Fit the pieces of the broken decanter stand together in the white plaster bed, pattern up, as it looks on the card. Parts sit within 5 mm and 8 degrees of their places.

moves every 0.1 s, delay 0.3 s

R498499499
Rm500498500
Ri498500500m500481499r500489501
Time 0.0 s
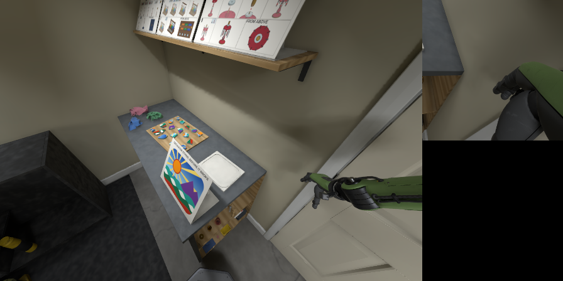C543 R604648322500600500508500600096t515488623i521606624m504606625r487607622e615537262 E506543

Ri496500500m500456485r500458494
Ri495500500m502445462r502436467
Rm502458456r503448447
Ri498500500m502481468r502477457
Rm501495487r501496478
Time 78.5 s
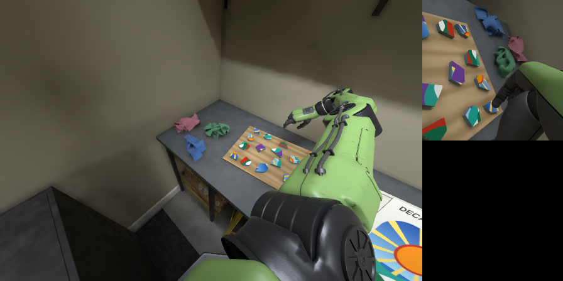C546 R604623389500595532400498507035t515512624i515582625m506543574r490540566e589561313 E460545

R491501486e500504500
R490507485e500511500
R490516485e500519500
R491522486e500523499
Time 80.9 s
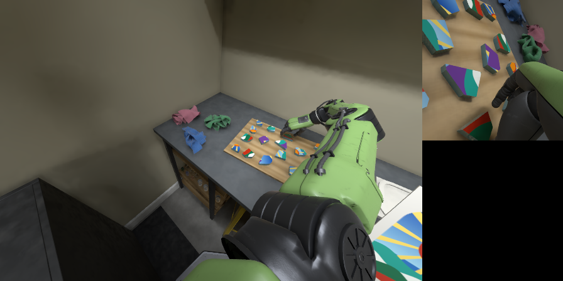C546 R604635386503595530400500509035t515512624i515582625m506543574r490540566e591563312 E460545

R492499487
hold
hold
hold
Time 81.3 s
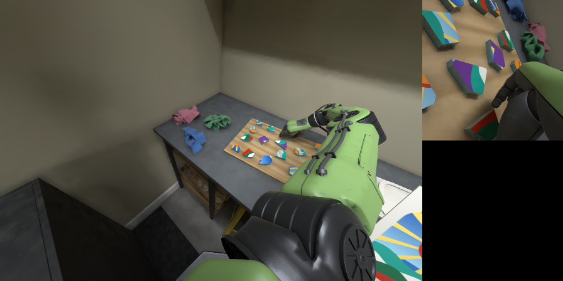C546 R604638386503594533400500509035t515512624i515582625m506543574r490540566e592564311 E460545

Rt500509500i500492500
Rt500512500i500488500
Rt500504500i500495500
Rt501504499i501497499r500500499
Rt501508499i501493499m500500497r500500497
Rt501511498i501490498
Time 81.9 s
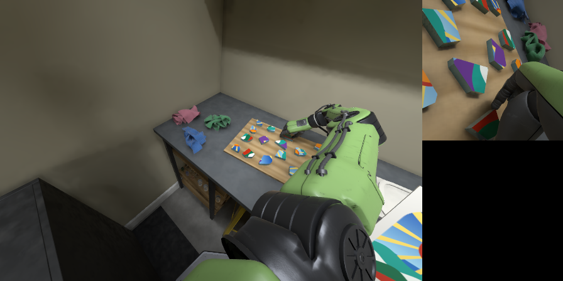C546 R604638386504594533400500510026t515518624i515576625m506543574r490540566e592564311 E460545

R492493486m500500497r500500497
R492489486500500501500t500511498i501488498m500500497r500500497
R492484487499500501500m500500497
R492478487498500501500m500500497r500500497
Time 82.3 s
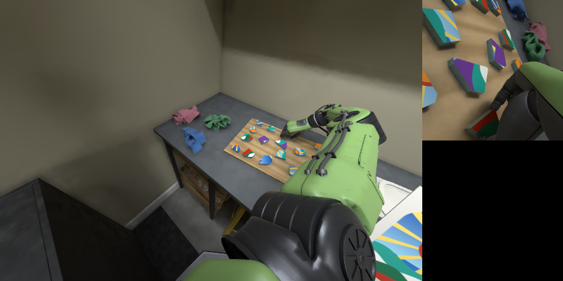C546 R604638386504594533400500510024t515520624i515575625m506543571r490540564e592564310 E460545

R492480487497500501500t500506500i500495500m500500497r500501497
R492486486t500503500i500498500m500500497
R492493486500500500500m500501498r500501499
Rm500501500r500501500
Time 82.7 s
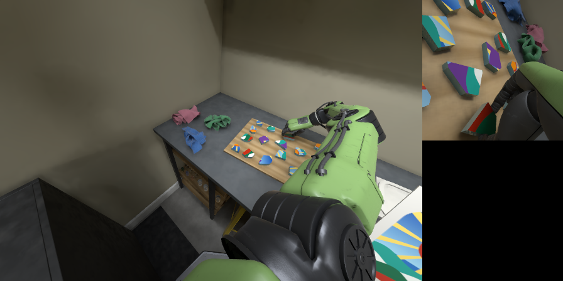C546 R604635386502595531400499509018t515523624i515570625m506543568r490540560e591563311 E460545

Rt501505499i501495499
R491497486501499499500
R491500486503497499500
R491503486503497498500
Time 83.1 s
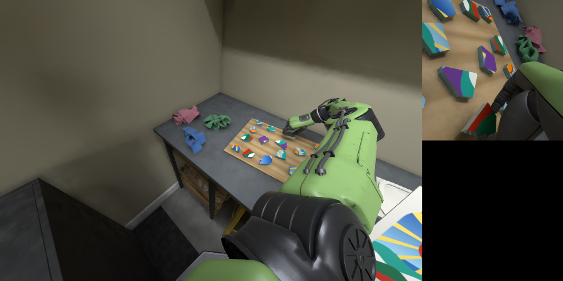C546 R604632386502595530400499509019t515523624i515571625m506544565r490542558e590563312 E460545

R491504486502499499500
R492503486501501499500
R492501486501502500500
R492499487501502500500
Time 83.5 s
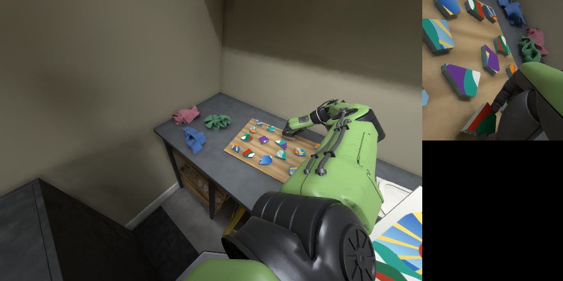C546 R604634386502595532400500506019t515523624i515571625m506544566r490542558e591563312 E460545

R492498487
R492497487
hold
hold
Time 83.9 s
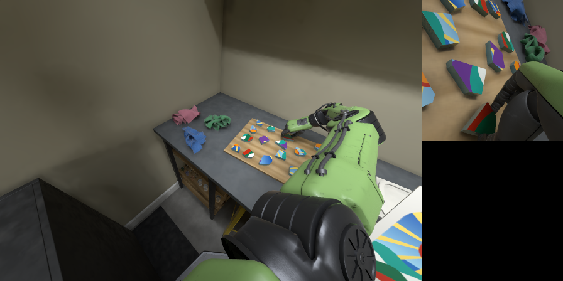C546 R604637386503594533400500508019t516523624i515571625m506544566r490542558e591564311 E460545

hold
Rt500503500i500498500
Rt499500500i500499500
Rt500498500i500502500
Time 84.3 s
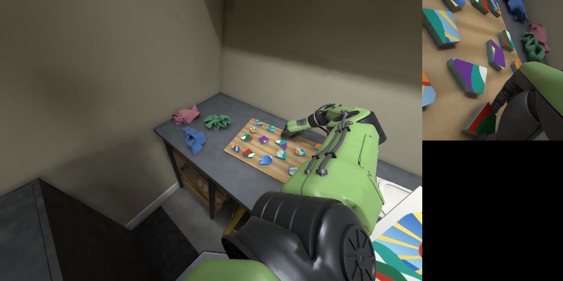C546 R603638386503594534400500508019t515523624i515571625m506544566r490542558e592564311 E460545

Rt500497500i500503500
Rt500496500i500504500
Rt500495500i500504500m500500502r500499502
Ri500503500m500499505r500499505
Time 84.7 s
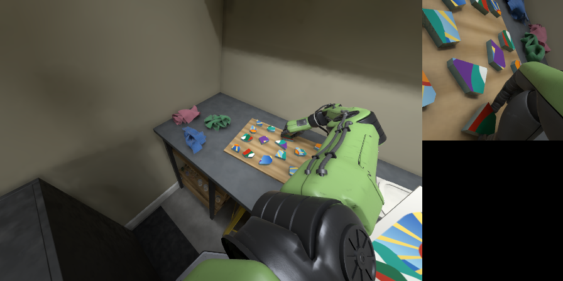C546 R603638386503594534400500508021t515522624i515572625m506544566r490542558e592564311 E460545

Ri500502500m500500506r500499505
Rm500500505r500499505
Rt500499500i500501500m500500503
R492492486m500500502
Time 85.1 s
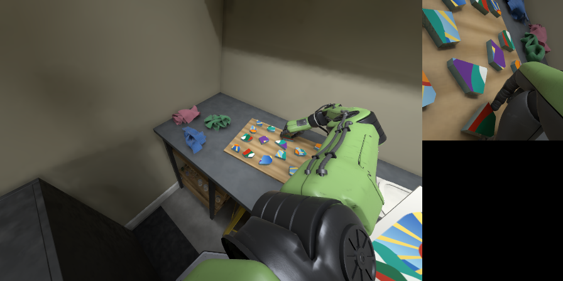C546 R603638386503594534400500508028t515517624i515576625m506544568r490541560e592564311 E460545

R492489486r500500501
R492485487499500501500m500500501
R492481487498500501500
R492483486
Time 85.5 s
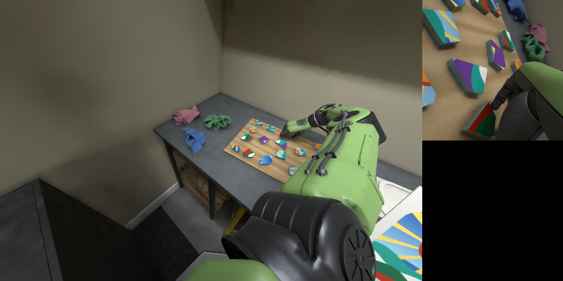C546 R603638386503594533400500508029t515516624i515577625m506544573r490540565e592564311 E460545

R492488486499500500500
hold
hold
hold
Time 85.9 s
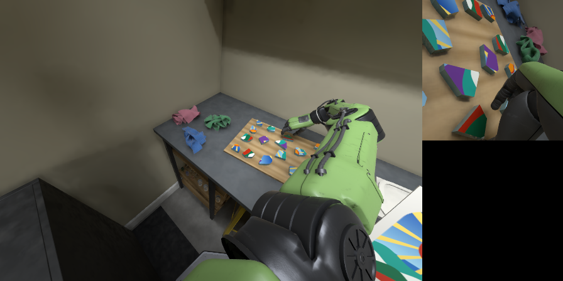C546 R604633386502595531400499508030t515516624i515578625m506544574r490540566e591563312 E460545

R491493486
R491488486e500493500
R492480486e500485500
R492472486e500478500
R491467485e499476501
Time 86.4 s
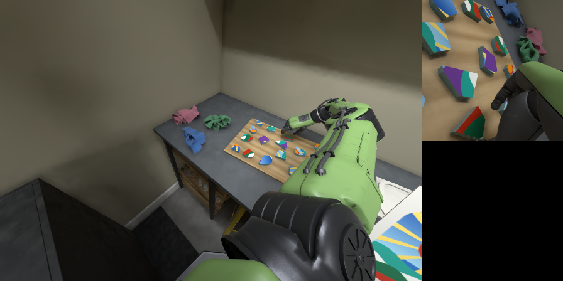C546 R604632386501595531400499508030t515516624i515578625m506544574r490540566e590563312 E460545

R491466486e499475501
R491469486e499476501
R491470485e499476501
R491470485e499476501
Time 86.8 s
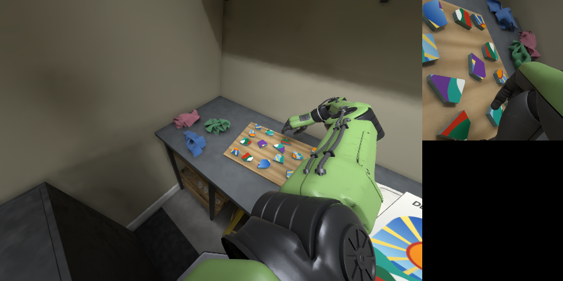C546 R604631386501595531400499507030t515516624i515578625m506544574r490540566e590564312 E460545

R490471485e500476501
R490473484e500477500
R490478484e501478499
R491485484e501486499
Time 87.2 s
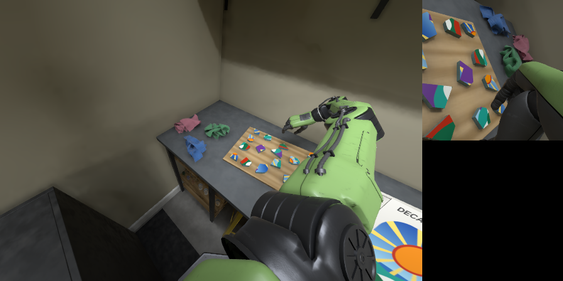C546 R604631386501595531400499507030t515516624i515578625m506544574r490540566e590563312 E460545

hold
hold
hold
hold
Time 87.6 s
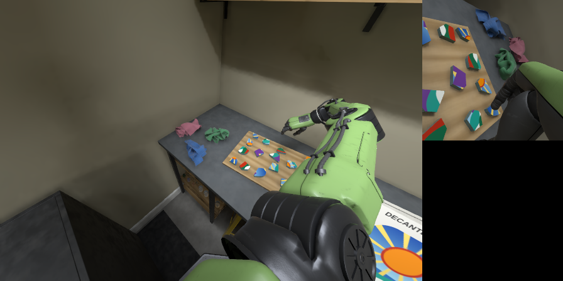C546 R604633386502595531400499508030t515516624i515578625m506544574r490540566e590563312 E460545

R491494485500501500500t500501500
R491497485498505501500t500503500i500498500
R491501486496510502500t501508499i501493499m500500498r500500498
R491505487494516503500t500502500i500498500m499500500r500500501
R491507487492520504500t500498500i500501500m500500501r500500501
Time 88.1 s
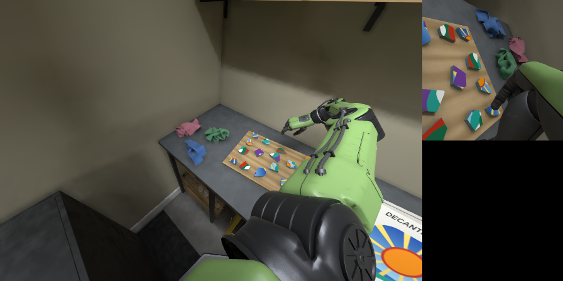C546 R604633386501595531400499508030t515516624i515578625m506544574r490540566e590563311 E460545

R492508486491523504500m500500501r500500501
R492508486491524505500
R493508487491525505500
R493508487492525506500
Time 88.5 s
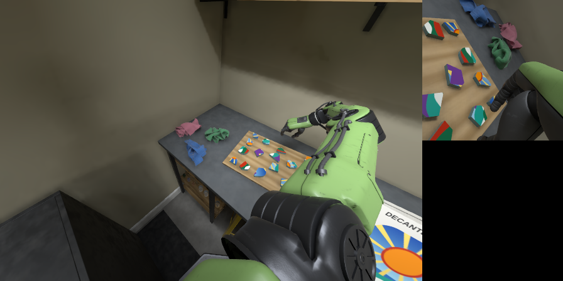C546 R604637386503598522404497528024t515520624i515575625m506543574r490540566e591564311 E460545

R493508487492525506500
R493508486493525507500
R494507486493525507500
R494507486493525507500
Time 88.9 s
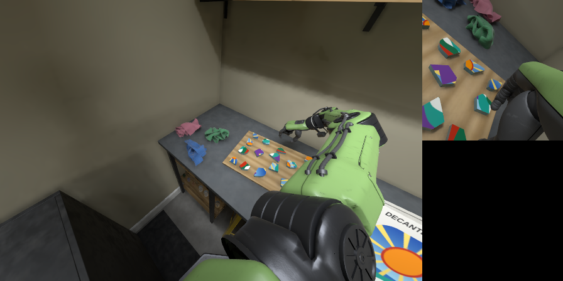C546 R604643386501600507420496560028t515517624i515576625m506544574r490540566e592565309 E460545

R494506486493525507500
R495506486494525507500
R496506486495525507500
R496506486495525508500
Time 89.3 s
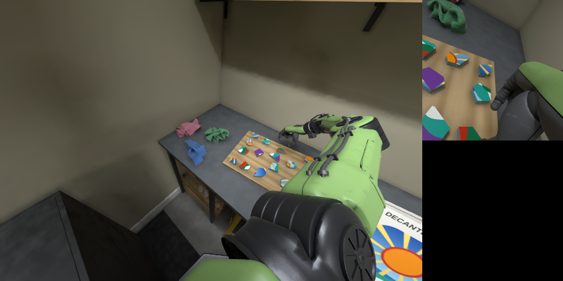C546 R604649386492600497446498584028t515517624i515576625m506544574r490540566e594567308 E460545

R496504486496523507500
R496502485497520506500
R495499485498516505500
R494496485498511504500
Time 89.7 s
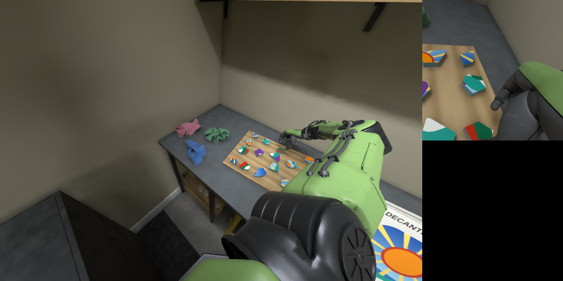C546 R604655385479598493479502598028t515517624i515576625m506544574r490540566e595568306 E460545

R495494486499506502500
R495492487
hold
hold
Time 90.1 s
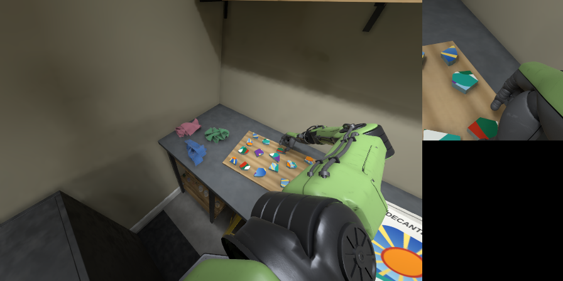C546 R604659385470595495502506600028t515517624i515576625m506544574r490540566e596570304 E460545

R495495486504501500500
R495501485507502501500
R495503485506503499500
R494500486502503497500
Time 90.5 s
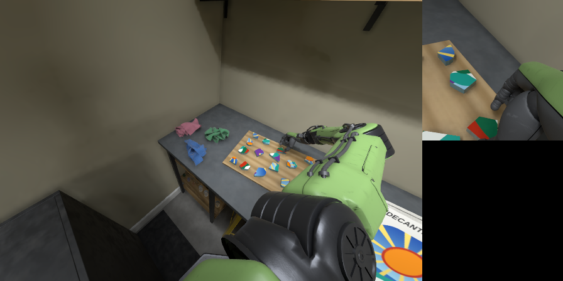C546 R604659385469595495504507600028t515517624i515576625m506544574r490540566e596569304 E460545

R494497486501502496500
R494494486500501497500
hold
R495490487
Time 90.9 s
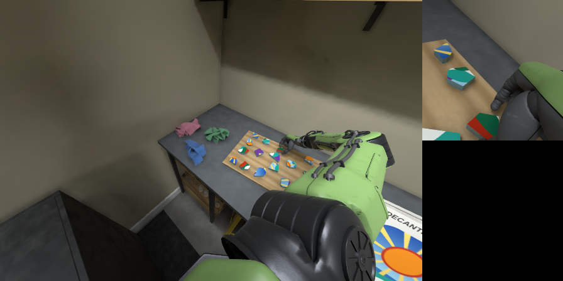C546 R604663385470595502507500600028t515517624i515576625m506544574r490540566e597573302 E460545

hold
hold
R495491486501501499500
hold
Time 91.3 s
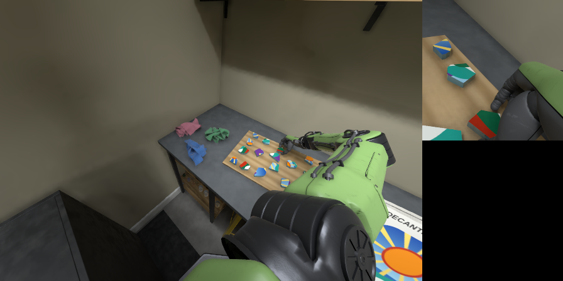C546 R604664385473596502508500600028t515517624i515576625m506544574r490540566e597573302 E460545

R495491486
R495491486500500500500
hold
hold
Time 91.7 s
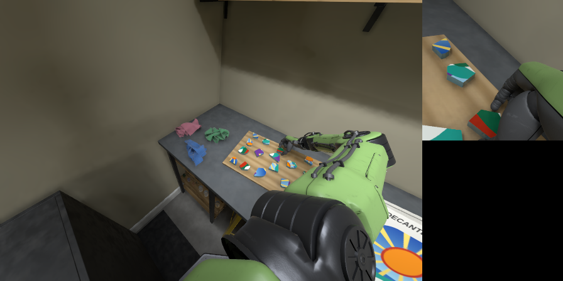C546 R604665385474596503509500600028t515517624i515576625m506544574r490540566e597573301 E460545

Rt500505500i500497500
Rt500512500i500489500
Rt500512500
Rt500501500i500498500
Rt500503499i500498499m500500499r500500499
Rt501507498i501493498m500500497r500500497
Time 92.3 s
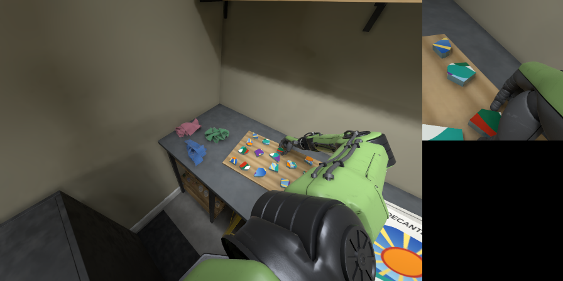C546 R604665385474596502509500600022t515521624i515573625m506543574r490540566e598573301 E460545

R496489487t501510498i501491498
R496487487499499501500m500500497r500500497
R495483488499499503500t500510498i501490498m500500497r500500497
R495478488498498505500m500500497
R495474488498498507500m500500497r500500497
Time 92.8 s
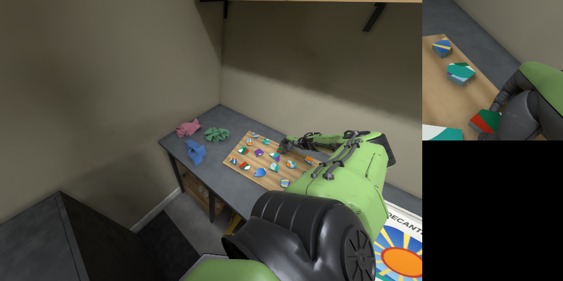C546 R604665385473596502508500600016t515525624i515569625m506543571r490540563e597573301 E460545

R495478486t501511498m500500497r500501497
hold
Rm500500497r500501497
hold
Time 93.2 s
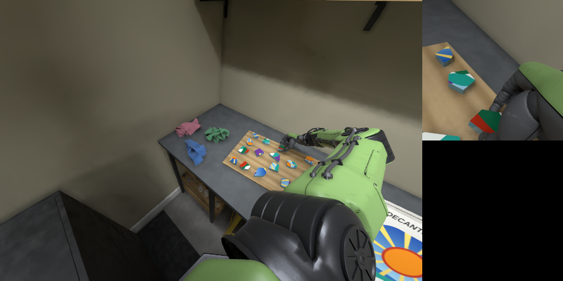C546 R604660385466594498505504600016t515525624i515569625m506544568r490540560e597572303 E460545

R494490487
R494486487t501510498m500501498r500501499
R494479486e499488502
R494472486e499480501
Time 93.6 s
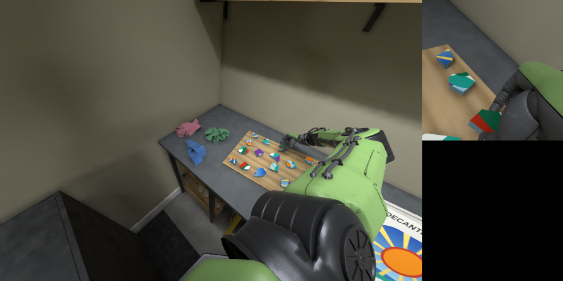C546 R604660385466594498505504600016t515526624i515569625m506544564r490541557e597572303 E460545

R493465485e499476502
R493460485e498473503
R493461485500500500500e498473503
R493464485e499474502
